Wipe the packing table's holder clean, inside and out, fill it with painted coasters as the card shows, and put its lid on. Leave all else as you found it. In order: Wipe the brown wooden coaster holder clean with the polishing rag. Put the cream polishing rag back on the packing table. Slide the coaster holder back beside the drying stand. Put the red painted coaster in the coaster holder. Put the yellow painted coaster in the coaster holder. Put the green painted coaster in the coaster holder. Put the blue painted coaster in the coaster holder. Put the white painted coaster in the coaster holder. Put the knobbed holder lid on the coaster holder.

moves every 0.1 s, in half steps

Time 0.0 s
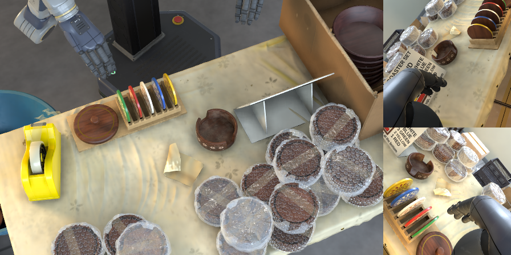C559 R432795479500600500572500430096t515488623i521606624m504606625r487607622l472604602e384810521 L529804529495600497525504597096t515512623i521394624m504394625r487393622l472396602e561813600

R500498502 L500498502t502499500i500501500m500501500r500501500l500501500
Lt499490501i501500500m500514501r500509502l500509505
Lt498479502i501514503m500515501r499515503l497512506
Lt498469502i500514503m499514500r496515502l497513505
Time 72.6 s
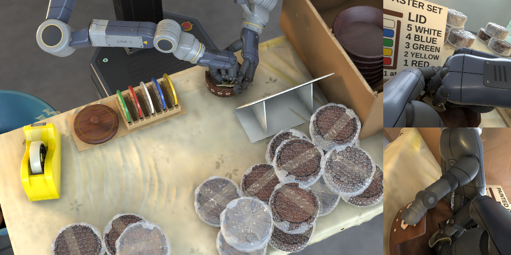C559 R520839486533585460594475525000t519537624i524548625m506543623r490543555l478542551e402807504 L514836495426557464458503591096t518503625i530374613m503383622r488386618l473401605e516844602

R502500502498494498500
R484496495513528507500t499525489i494487494m499492495 L492508503506504503500
R476496494517544512500t499521491i495489495m499493496
R476496496517548514500t498516494i495491496m500496497
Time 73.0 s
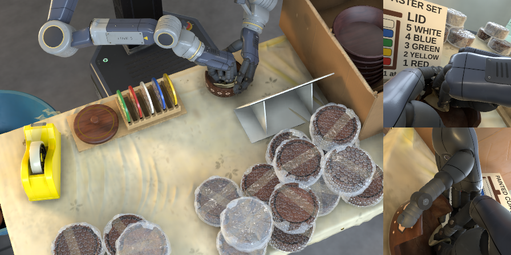C559 R516839486521590461598479504000t519536624i525547624m506543623r490543555l478542551e403809505 L514836495426558464458503591096t518503625i530373613m503383622r488386618l472401605e516844602

R480496498521544514500t499520492i495491496m499494496
R486496501525536514500t499523490i495489495m498493495
R490496501527534515500t499522491m498493496
R490496501527534515500t499515495i499492497m499497498e534480485
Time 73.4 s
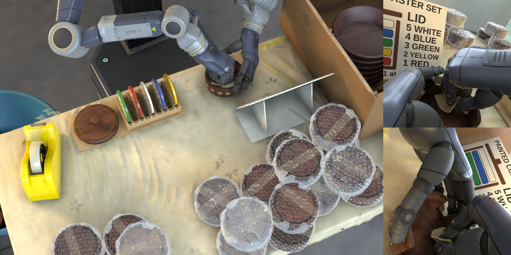C559 R512839486502597476596492474000t519536624i519547624m506541622r490543555l478542551e409810504 L514836495426558464458503591096t518503625i530373613m503383622r488386618l472401605e516844602

R490496503525532514500
R491498505522532518500i501492497
R491498505522534520500
R491500507524534518500
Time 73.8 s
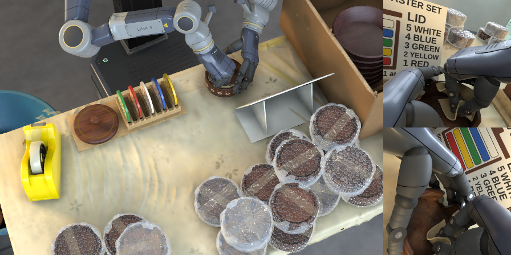C559 R510838488485599496586511451000t521536624i524548625m506541622r490543555l478542551e418805502 L514836495426557464458503591096t518503625i530373613m503383622r488386618l472401605e516843602

R491500511529536517500
R489500515535538515500
R490500519537538517500e534484497
R494500518531532517500
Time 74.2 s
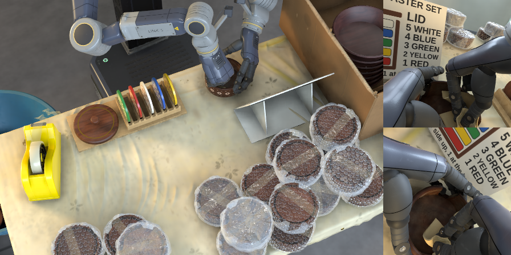C559 R508839492476593526567535435000t521536624i524548625m506542623r490543555l478542551e426803501 L514836495426558464458503591096t518503625i530373613m503383622r488386618l472401605e516843602

R498498502502502502500
R501498488473472485500
R506498482460458480500
R512498483458452480500
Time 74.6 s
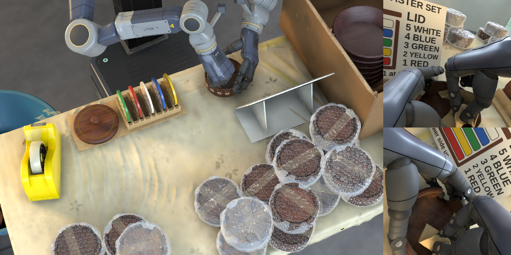C559 R509838489481598504582518445000t521536624i524548625m506541622r490543555l478542551e422804501 L514836495426558464458503591096t518503625i530373613m503383622r488386618l472401605e516843602

R511500489464454479500
R509500495470460479500t497517493i497491496m499497498e451520509
R508500497472462479500t497520492i496489496m499496498e453518510
R510502497472460479500t497523490i495488494m499495497e453520514
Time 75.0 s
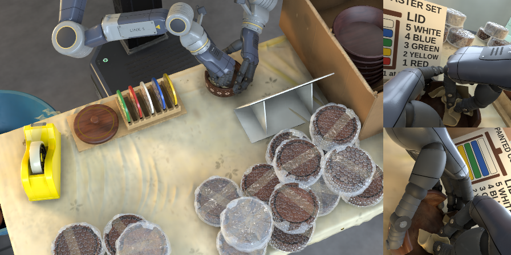C559 R512838486500597477596494472000t520537624i524548625m505540622r490543555l478542551e412808503 L514836495426557464458503591096t518503625i530373613m503383622r488386618l472401605e516843602

R516504499468450479500t498526488i495486493m499494496e450520517
R520504502464444479500t498529486i494486493m499494495e453512514
R512502501475464486500t499532484i492486493m499495496 L494510501
R504500500491488493500t499531485i493483492
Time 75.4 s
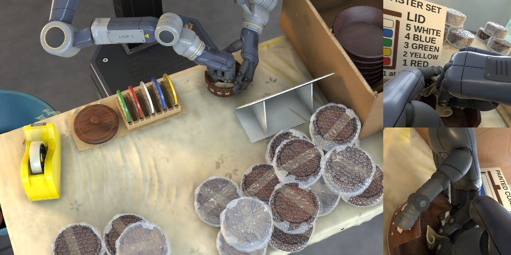C559 R516839485520590461598480504000t520539623i525549625m504534617r490543555l478542551e404810506 L514836495426557464458503591096t518504625i530373613m503383622r488386618l472401605e516844602

Rt499527487i494484492m500499500
Rt498518492i495487494m501504503l500500499
R498500500t497512496i496490496m501507505
hold
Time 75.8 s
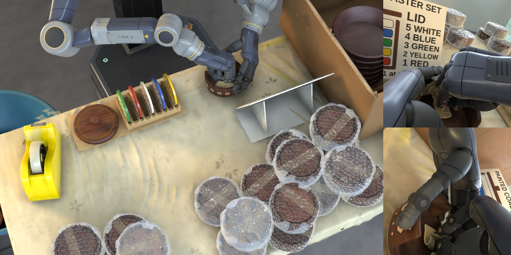C559 R516839485521590461598479504000t520540623i526550626m505536619r490543555l477542550e403811506 L514836495426557464458503591096t518504625i530373613m503383622r488386618l472401605e516843602

Ri494490496m500504503l501500500
hold
Rl501500501
hold
R502500500498500496500
R508500501492504483500
R512502501483506468500
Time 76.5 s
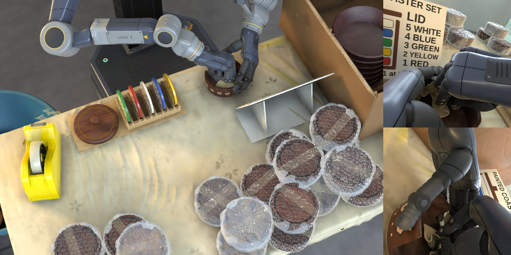C559 R517839485525587458596474504000t520540624i525551626m505537620r490544555l478542551e403814508 L514836495426557464458503591096t518504625i530373613m504384622r488386618l472401605e516843602

R514502501479508462500t497513494i496488495m500502501
R516502501479508462500
R512498505479506464500t498516493i495487495m500501501
R505498507482504472500t498520491i493486494m500500501
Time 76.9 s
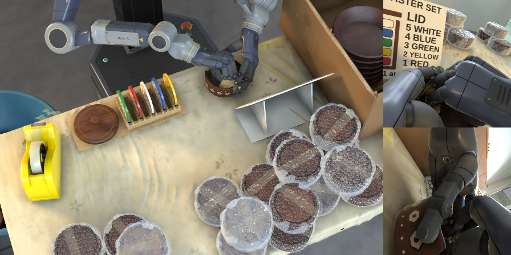C559 R521838485545570445586449505000t520540623i526549625m505536619r490544555l478542551e401831526 L514836495426557464458503591096t518504625i530373613m503383622r488386618l472401605e516843602

R500500500500500500500t499523489i493485493m499499499
R491504491516496528500t498520491i492487494m499500500
R481502492523494538500t498516494i494488495m500502501
R470500495529498539500t499518492i498483493m500499500
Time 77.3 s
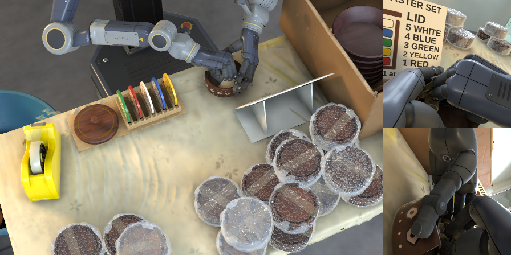C559 R519839485537578450591459503000t520541623i520552626m505537620r490544555l478542551e400823517 L514836495426557465458503591096t518504625i530373613m504384622r488386618l472401605e516843602

R470496501543518536500t499521490i499481492m500498499e524436438
R474494502551542533500t498524488i496481491m500497498e548460458
R479498506551554533500t498522490i496482492e564468464
R481500512547552533500t499524488i495481491e567466468
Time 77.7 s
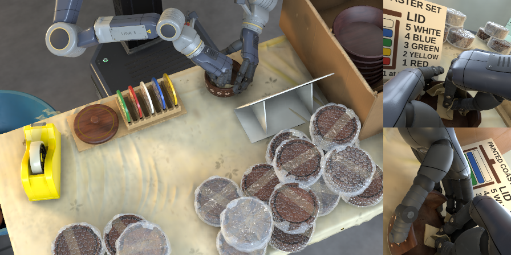C559 R512840486506597477595487470000t521542623i525551626m505536619r490544555l478542551e408813506 L514836495426557464458503591096t518504625i530373613m504383622r488386618l472401605e516843602

R482498518538542526500t499527486i493480490m499496497 Li501499499
R484500523528532519500i492480491
R487502527525528516500t499522489i493481492m500498499
R494502522519522514500t499518492i494483493m500500501
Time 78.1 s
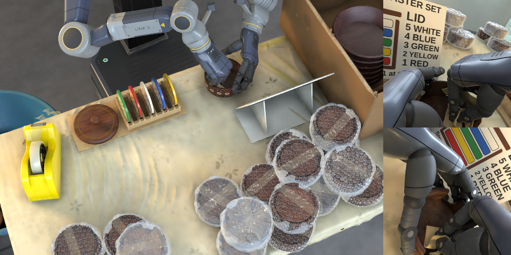C559 R508840492487599502583512446000t519543622i525551626m505536619r490544555l478542551e418809504 L514836495426557465459503591096t518504625i531375614m504384622r488386618l472401605e516843602

R498500504502502502500t499521490i493482492m500499499
R499498484485482491500t500524488i492480491m499497498
R506498474475472486500t500525486m499497497
R512500475471468483500
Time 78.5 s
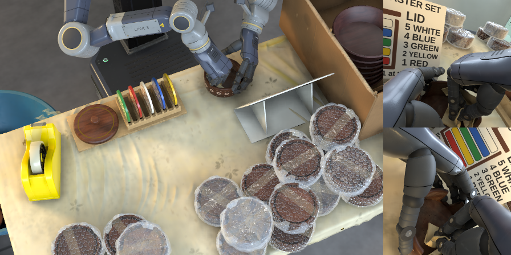C559 R509839489491599495587506452000t519543622i526551626m505536619r490544555l478542551e416810504 L514836495426557465459503591096t518504625i531375614m504384622r488386618l472401605e516843602

R516500481464460477500
R517500490457450468500t500525487e435528526
R518500496449446467500e433528530
R522502498447452467500
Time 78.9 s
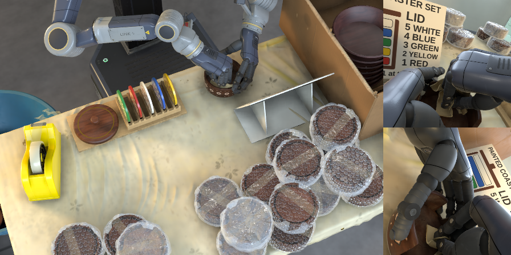C559 R514839485517592465596477487000t519543622i526550626m504535618r490544555l478542551e404815509 L514836495426557465459503591096t518504625i531375614m504384622r488386618l472401605e516843602

R528502501457476466500
R528500503469498461500
R521498508474504459500
R511490513479504464500t500522489i492482492m500499500
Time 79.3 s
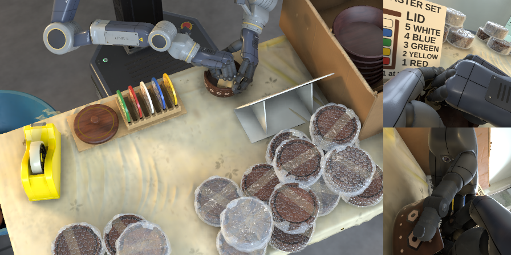C559 R520839485544571445587451505000t519543622i526550626m504534617r490544555l478542551e400829524 L514836495426557465459503591096t518504625i531375614m504383622r488386618l472401605e516843602

R498464522492500479500t501525487i492481491m500499499
R487444527507492495500t500521490i492483492m500500501
R486442523522482504500t499514494i495486494m501504503e469436423
R490450517531474509500t498509496i495488495m501505503e468394393
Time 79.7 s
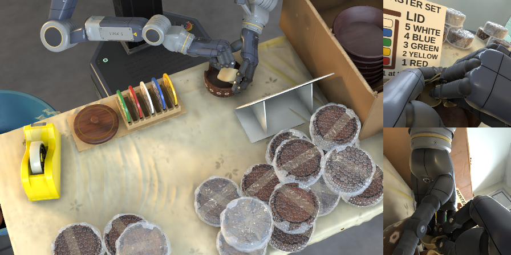C559 R519829490552569450582444508000t519543622i528550626m504535618r490544555l478542551e396827523 L514836495426557465459503591096t518504625i531374614m504384622r488386618l472401605e516843602

R495458514531472511500t498511495e470368389
R495470510527474511500t498515494i492486494m501502502e478364408
R496476504525478508500t500517492i493484493m501501501e488378433
R498476500523482508500t500520490i493482492m500500501e498412458
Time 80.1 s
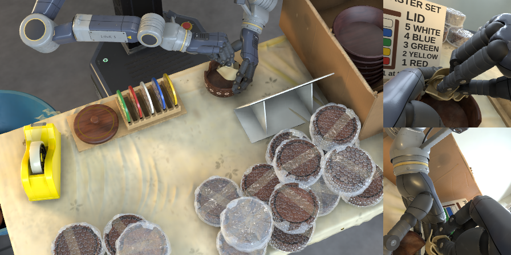C559 R518822493554581476584448512000t518544622i525551626m505534618r490544555l478542551e391800503 L514836495426557465459503591096t518504625i531374614m504384622r488386618l472401605e516843602

R500474502527480509500t500516493i494484493m500502502e512470483
R499464506537470511500t499508496i495488495m500506504l500500499e533514495
R499462510537468509500t499508497
R499474510522480504500
